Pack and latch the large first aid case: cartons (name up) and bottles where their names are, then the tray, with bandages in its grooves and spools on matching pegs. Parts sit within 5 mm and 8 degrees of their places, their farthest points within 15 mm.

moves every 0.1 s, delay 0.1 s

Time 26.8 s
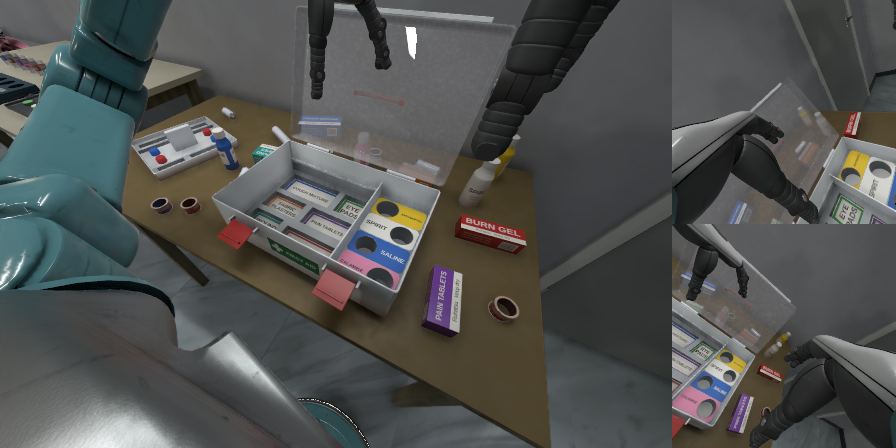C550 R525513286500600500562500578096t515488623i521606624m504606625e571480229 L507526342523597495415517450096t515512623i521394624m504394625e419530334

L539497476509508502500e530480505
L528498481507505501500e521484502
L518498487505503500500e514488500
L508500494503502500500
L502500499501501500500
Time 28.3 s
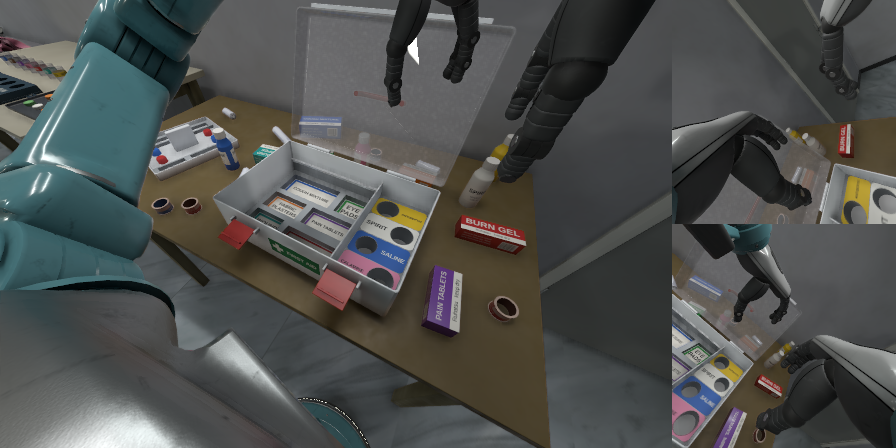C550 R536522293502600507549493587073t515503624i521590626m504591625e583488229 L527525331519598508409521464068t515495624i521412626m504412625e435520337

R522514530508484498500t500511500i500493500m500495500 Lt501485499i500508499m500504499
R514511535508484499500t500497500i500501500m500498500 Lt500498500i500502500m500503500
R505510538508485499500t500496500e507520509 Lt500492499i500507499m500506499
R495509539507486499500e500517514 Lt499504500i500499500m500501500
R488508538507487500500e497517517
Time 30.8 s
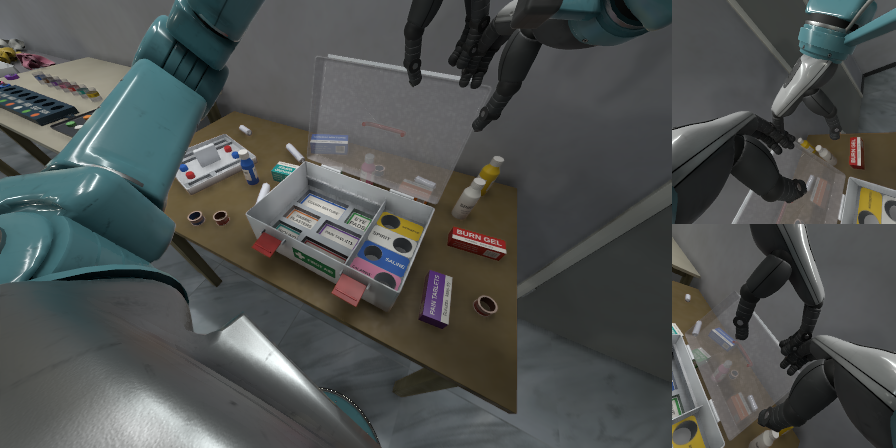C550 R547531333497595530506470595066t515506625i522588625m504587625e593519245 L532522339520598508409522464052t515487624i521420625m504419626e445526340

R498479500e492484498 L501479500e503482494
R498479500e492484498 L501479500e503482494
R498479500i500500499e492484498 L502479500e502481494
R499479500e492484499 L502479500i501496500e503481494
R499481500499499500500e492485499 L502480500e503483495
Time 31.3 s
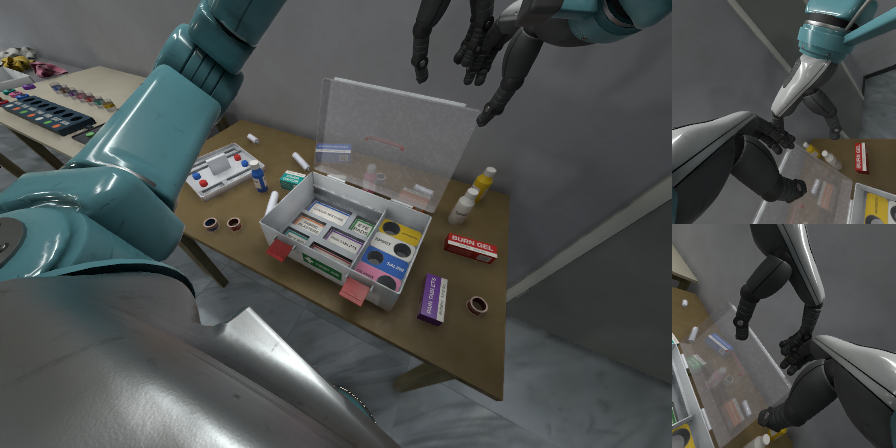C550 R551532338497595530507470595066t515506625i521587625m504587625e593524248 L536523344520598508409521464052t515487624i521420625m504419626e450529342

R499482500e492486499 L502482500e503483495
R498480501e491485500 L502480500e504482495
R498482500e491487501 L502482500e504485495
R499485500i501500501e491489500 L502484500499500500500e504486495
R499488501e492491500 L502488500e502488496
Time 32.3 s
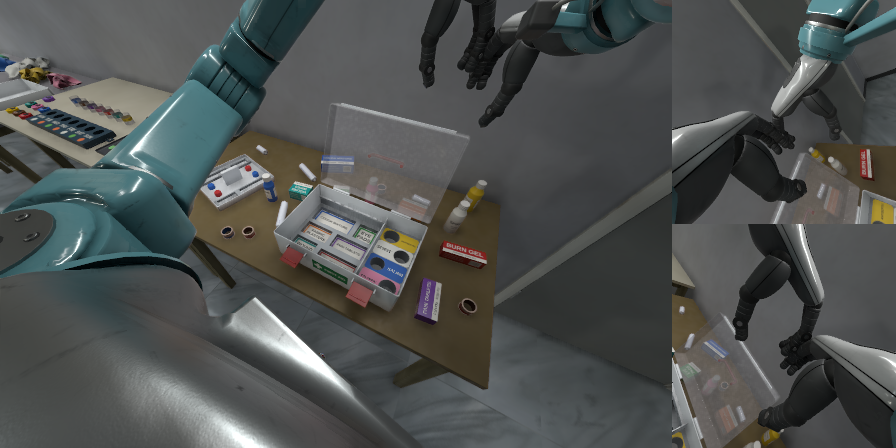C550 R555535344496596529507471595066t515506625i521588626m504587625e590532253 L541527349520598507409521463052t515487624i521420625m504419626e456533343

R497499499i501499499
B500501499
L501499500i501497500 B500507495
B499516487
B499526479
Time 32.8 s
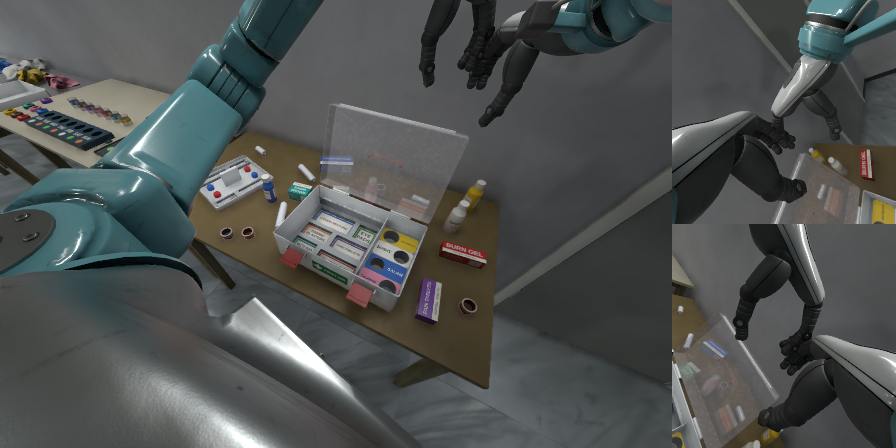C550 R555535344496596529507471595065t515506625i521586625m504587625e590532253 L541526350519598508409521463052t515487624i521420625m504419626e456533343

Ri500501500 B499536472
B499544465
L500500500500501500500 B499551459
B499557454
Ri501501501 B499562451
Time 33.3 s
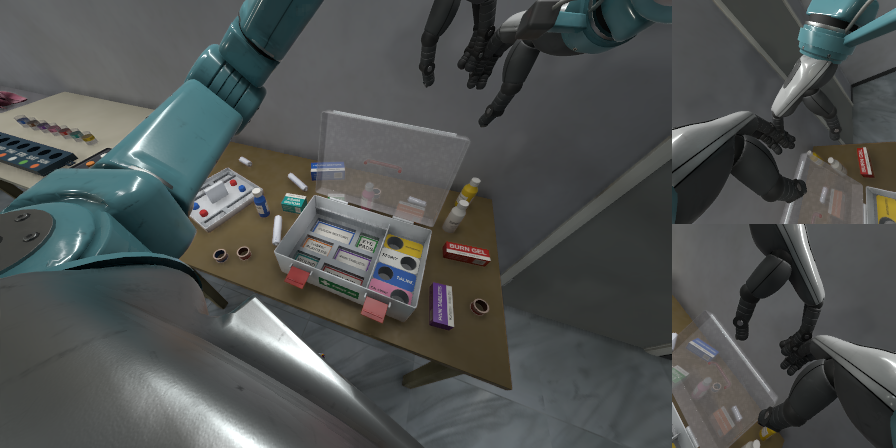C550 R555535344496595529507471595066t515506625i521587625m504587625e592532253 L541526350519598508409521464052t515487624i521419625m504419626e457533341

B499565448
B500566447
B500566447
Ri501499500 B500564448
B499561450
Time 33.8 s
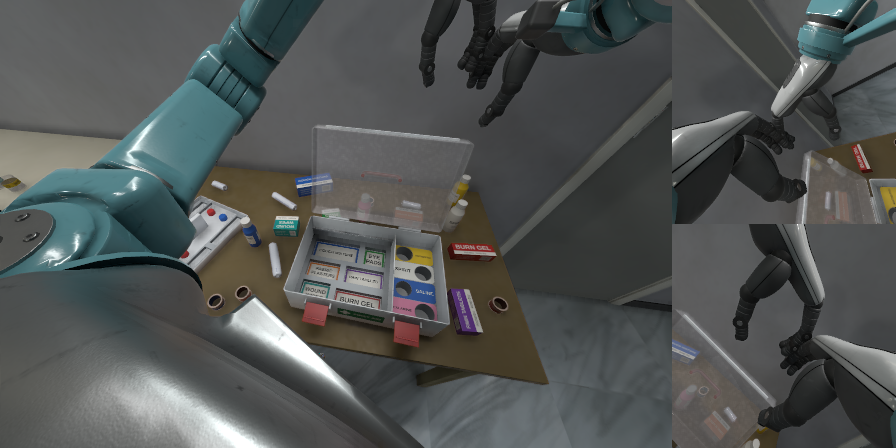C550 R555535344496596529507471595066t515506625i521588626m504587625e593532253 L541526349519598508409521464052t515487624i521420625m504419626e457533340

B499557454
B499552459
Li501498500 B499544464
B499536471
B499527478
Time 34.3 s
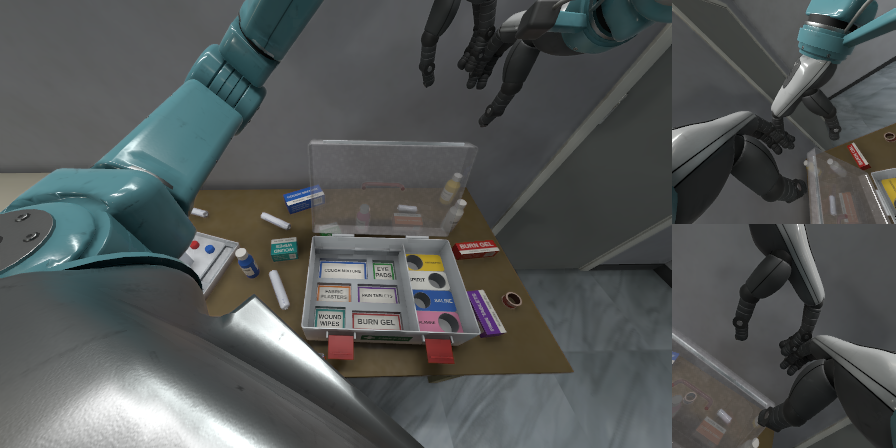C550 R555535344497596529507471595066t515506625i521587626m504587625e592532253 L541527349519598507409521464052t515487624i521420625m504419626e457533341

Ri501500499 B500518486
L502499499 B500508494
Li501497500
hold
hold
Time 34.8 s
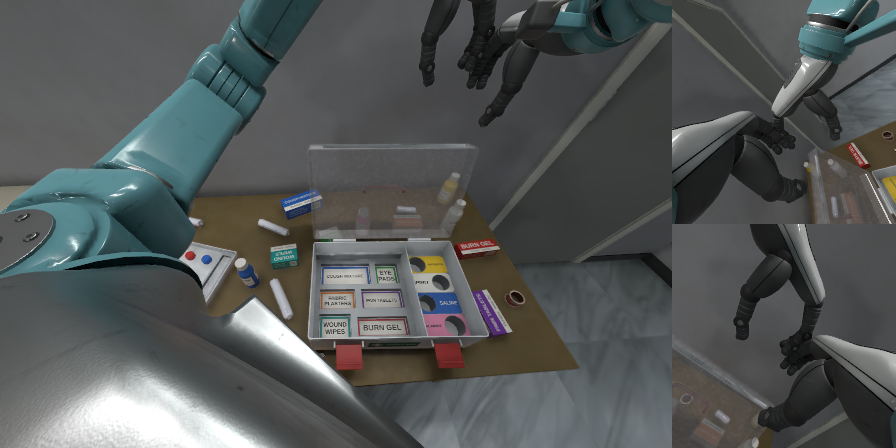C550 R555535344497596529507471595066t515506625i521587625m504587625e590532253 L541526350519598508409521464052t515487624i521420625m504419626e456533343

hold
R505506501500499500500 L500500501500500500500
R512512500501498500500i500500501 L500500500
R519520501502496499500i500500501
R523526503503493498500 Li499501500
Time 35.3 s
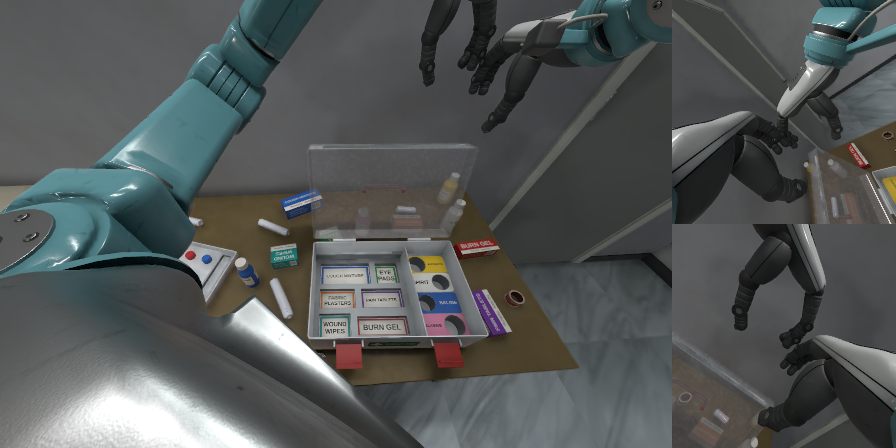C550 R558539344496595531505470595066t515506625i522587625m504587625e592534252 L541526350520598508409521464053t515487624i522418625m504419626e456533343

R523532508503491498500 Li499502500
R520534514504490499500i499500500
R510533523505489499500
R500530529505489499500 L500500500
R491526530505490499500
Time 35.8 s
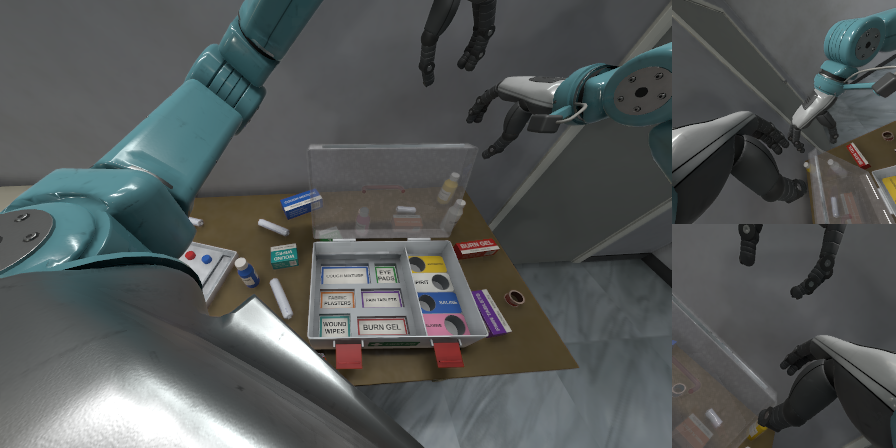C550 R567555352492593536487463592066t515506625i521587626m504587625e595547248 L541526350519598508409521464053t515487624i521419626m504419626e456533343

R488522528504492499500
R489516521503494499500
R492512514502496500500
R496507508
R499504503
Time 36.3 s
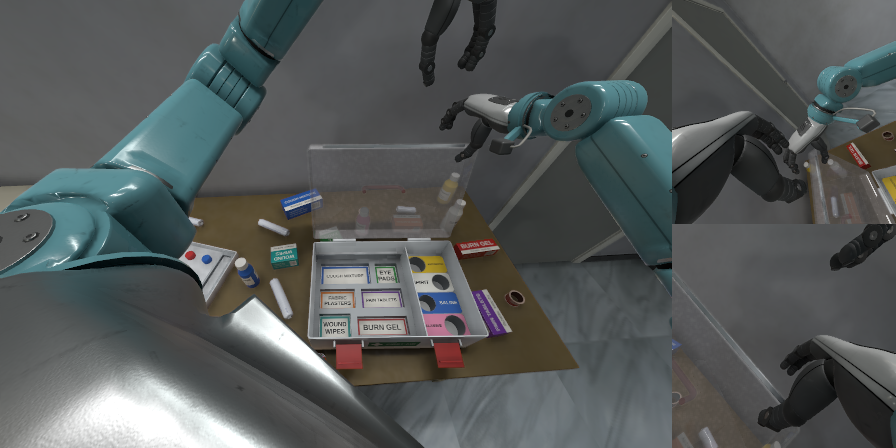C550 R562565363489591540476458588066t515506625i521587626m504587625e586550255 L541526350519598508409521464053t515487624i521419626m504419626e457533343

R499501501
hold
hold
hold
R501509494
R501518488501500500500
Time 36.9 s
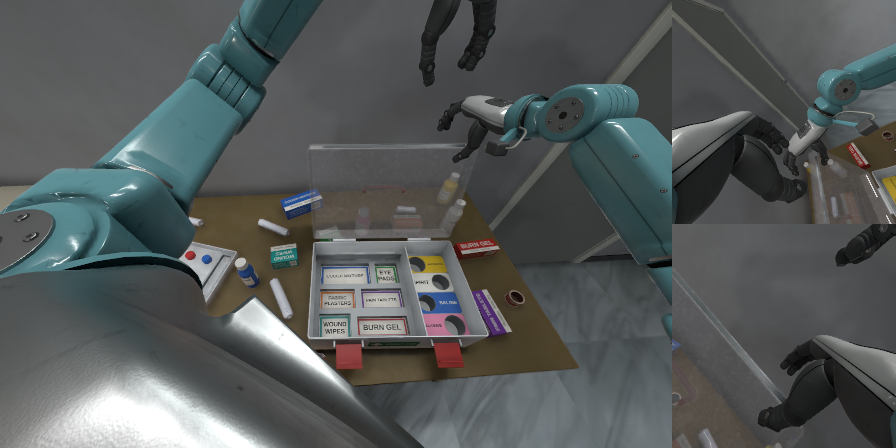C550 R562565364489591540476458588066t515506625i521587626m504587625e585551256 L541526350519598508409521464053t515487624i521419626m504419626e456533343

R502519483
R501513478501499500500
R501500468502499500500e525512474
R501491459502500501500i501498500
R501490452502500501500i501495500
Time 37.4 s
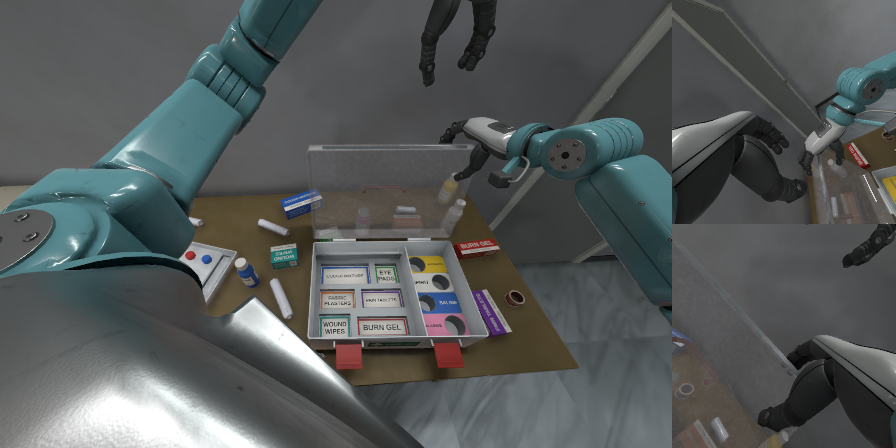C550 R562571356489590543475456586068t515506625i520591625m504587625e594559246 L541526350519598508409521464053t515487624i521419626m504419626e456533343

R500493450503500501500i501494500
R498495449504499501500i501494500
R496496448504499502500
R492502448506499502500
R490509450509500503500i499501500
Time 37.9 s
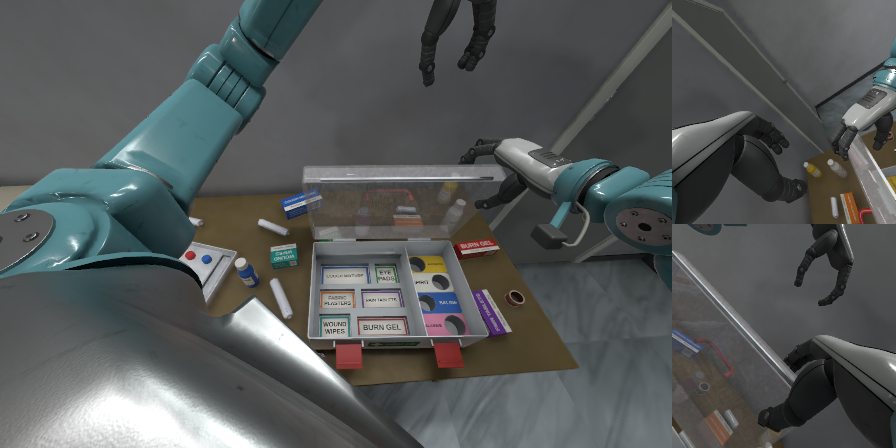C550 R561566328487586550477449583065t515506625i522585625m504587625e606566226 L541526350520598508409521464053t515487624i521419626m504419626e456533343

R493517452510500503500i499502500
R498524454509500503500
R500529457509499503500
R501533460509499503500
R501537464508500502500
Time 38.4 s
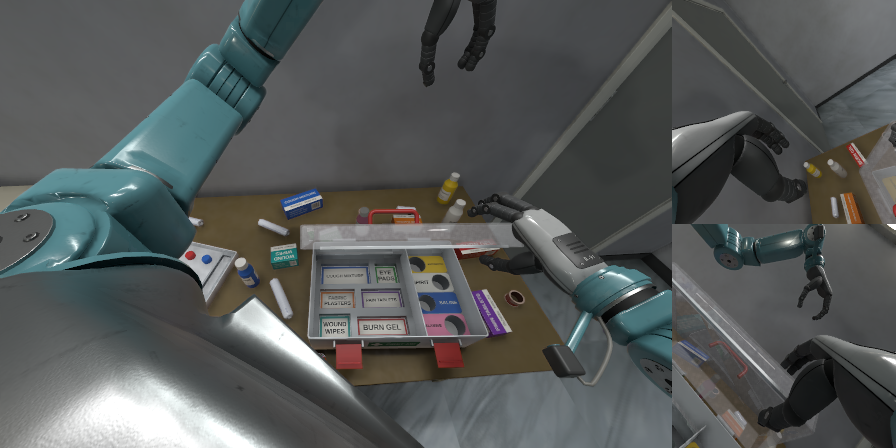C550 R559576303483575564479434572066t515506625i521587625m504587625e606580196 L541526350520598508409521464053t515487624i521419626m504419626e456533343

R501539468507500502500
R501539474505500501500
R501536480503500501500 L501501501
R500531487503500501500 L505506507500498500500
R500526491 L510512513500495501500
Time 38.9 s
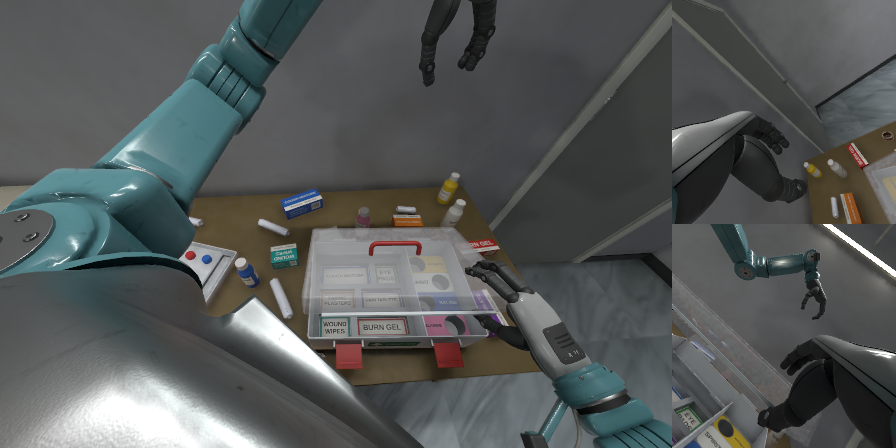C550 R559593289480567572481426564066t515506625i521587625m504587625e598586171 L541526350520598508409521464053t515487624i521419626m504419626e456533343

R501523494502500501500 L515522521499491502500
R501521494 L517531526499487502500
R500519494501500501500 L516539528499485501500
R500517494501500500500t500501499 L513543528499483501500
R500517494502500500500 L509545527499482502500
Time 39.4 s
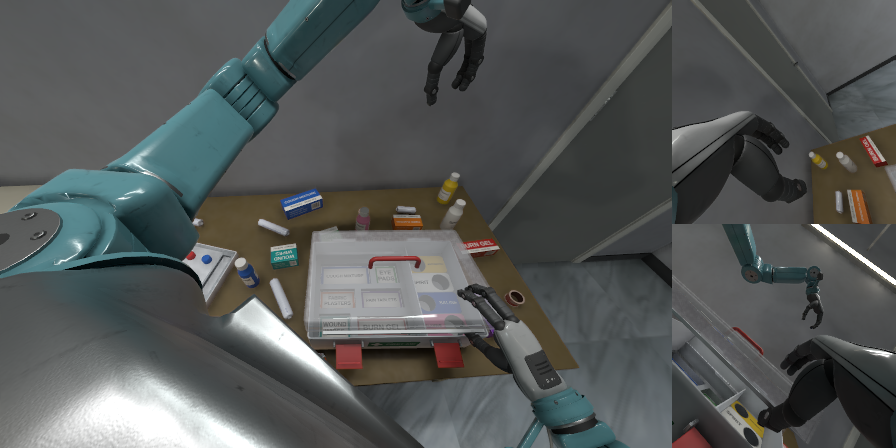C550 R559607284479563574483423561066t515506625i521587625m504587625e592589165 L548539361515598509417518448053t515487624i521419626m504419626e461538343

R501516494 L505546524499481502500
R500514495 L500547521499481502500
R500514495500500500500 L497548519498482502500
R500510490t500492501 L494547517498482502500e500516498
R503504484498501501500t501487501 L492547515498481502500
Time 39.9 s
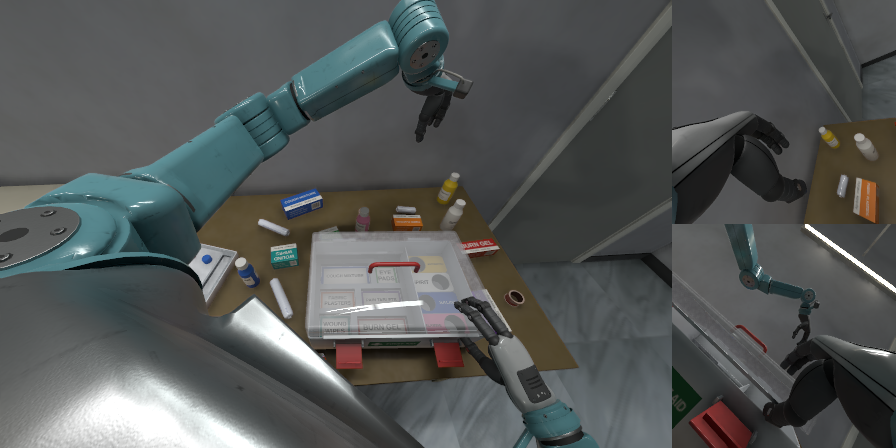C550 R559613281479561576483421559057t514515623i521587625m504587625e590589163 L550562373509599510436514424053t515487624i521419625m504419626e464548342

R513492482495504501500t501482501 L489545512498481501500
R523476486493506501500t501495500 L487545510498481501500
R532470496489509502500t500501500 L485545510498481501500
R538469507487511503500 L484547509498482501500
R540471514486512505500 L482547507497482501500
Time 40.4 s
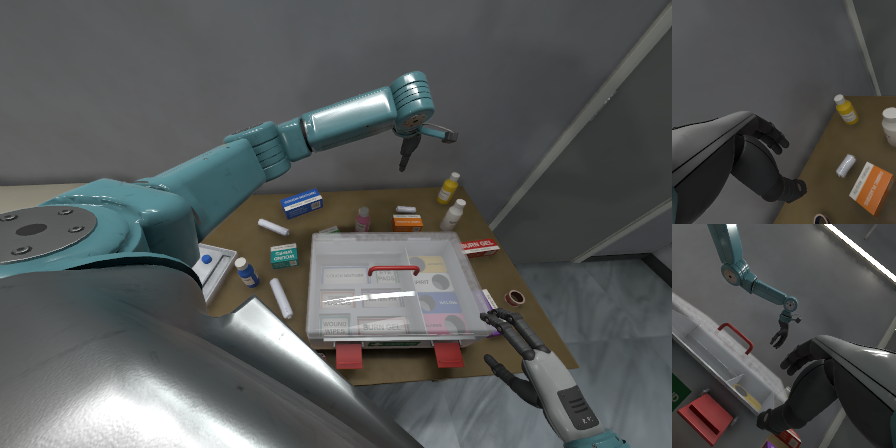C550 R568606274484569571490428568068t515504624i521587625m504587625e592581154 L544588380503600507469508405053t515487624i521419625m504419626e464558339

R538475518487513506500 L480548506497481501500e498517494
R537478520488513507500 L478548506497481501500
R537480520488513508500 L477548505498482500500
R540481517488513508500 L476549503498484500500
R542483513489513509500 L476547502498485500500
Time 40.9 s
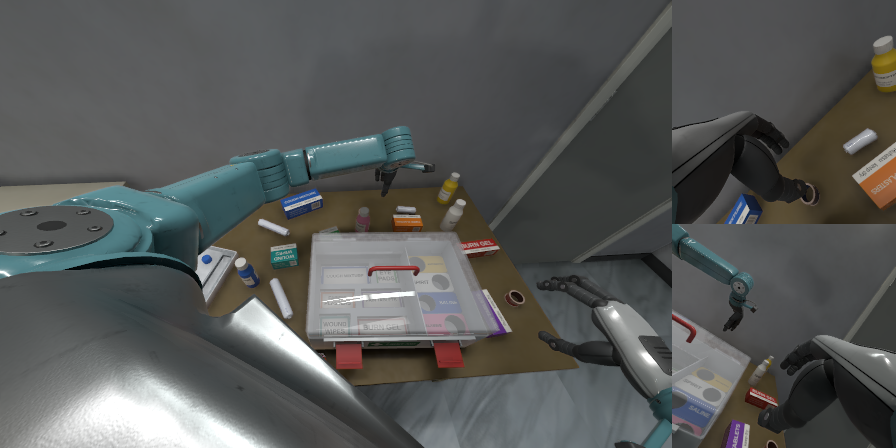C550 R587595282489582557512444582066t515506624i521587625m504587625e603576165 L534612383500600503499503400053t515487624i521419626m504419626e462568336

R543485505491513509500 L479540501498488500500
R543488497492512509500 L484531501499491500500
R536493491494509507500 L490518500
R526496490496506505500 L496508500500498500500
R513499493
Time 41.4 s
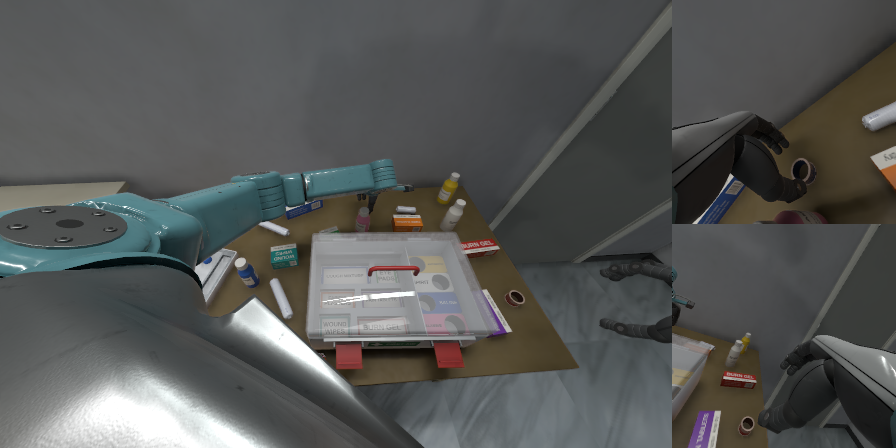C550 R610587284485589543540465585066t515506624i521587625m504587625e609569171 L523633384500600500522500402053t515487624i521419625m504419626e460576332

R505500497500502500500
hold
R499500500500500500500
hold
hold
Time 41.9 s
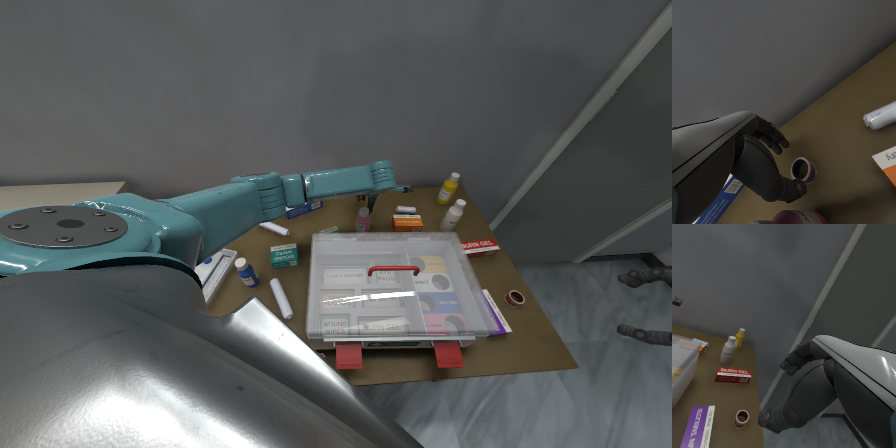C550 R614587282485589543543467584066t515506624i521587625m504587625e609568169 L523634384500600500522500403053t515487624i521419626m504419626e460576332

L500510500e501500500
L500520501
L500523501500501500500
L500519500
L500511499
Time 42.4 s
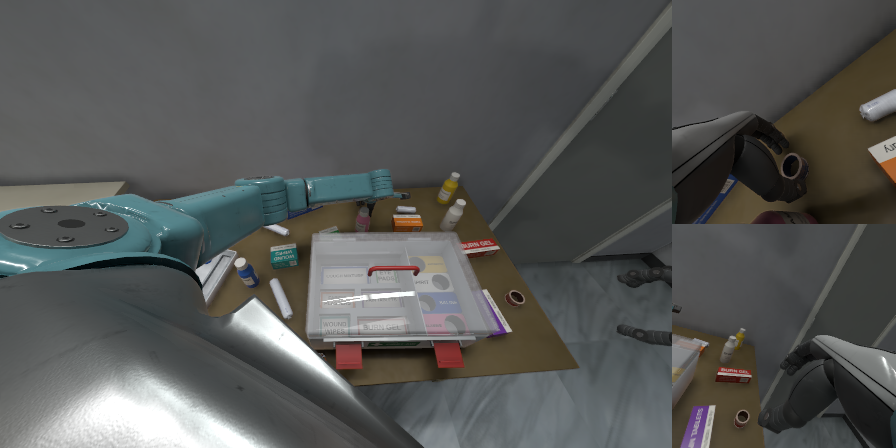C550 R613587282485589542543467584066t515506624i521587625m504587625e609568169 L523641384500600500522500402053t515487624i521419625m504419626e462577331

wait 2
L500500500
Lt500497500i500503500m500503500
Lt500495500i500505500m500505500
Li500505500m500505500
Lt500496500i500505500m500505500
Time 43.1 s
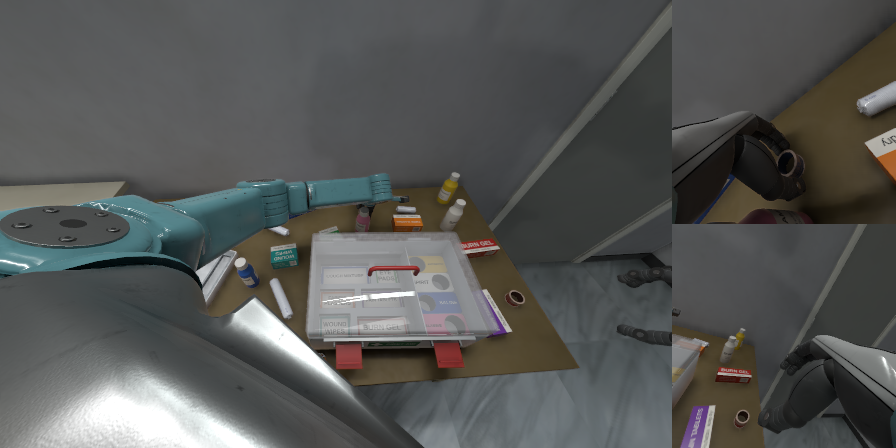C550 R613587282485589542543467584066t515506624i521587625m504587625e609568169 L523643384500600500521500402046t515483624i521423626m504423626e462578330

Lt500496500i500505500m500505500
Lt500496500i500505500m500505500
Lt500496500i500505500m500505500
Lt500496500i500506500m500505500
Lt500499500i500506500m500506500
